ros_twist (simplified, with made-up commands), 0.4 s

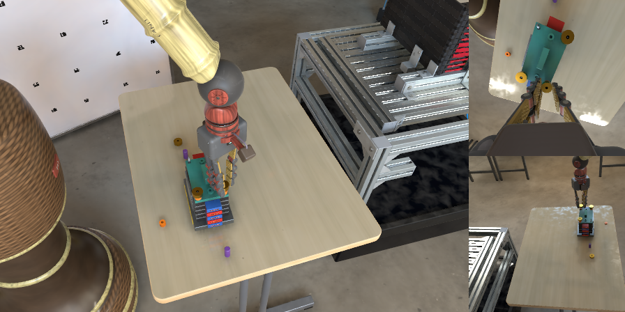R 602 -174 846, 1 0 -100, 89 46 0, 23. Camera 512 -713 1538, 14 66 -74, 98 -20 1

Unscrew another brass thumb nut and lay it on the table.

twist: {linear: {x: 0.001, y: 0.000, z: 0.009}, angular: {x: 0.01, y: -0.01, z: 0.20}}
gripper: {position: 0.018}
